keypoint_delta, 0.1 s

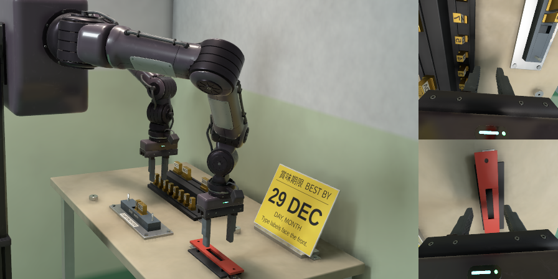R 50 600 1370, 0 100 0, -86 0 -50, 58. L -137 573 1775, -1 100 0, -87 -1 -50, 30. Base. Camera 1513, 1 24 97, 100 -5 0

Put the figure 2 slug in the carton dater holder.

R500500500 L514504544500500502501499502 B500500500
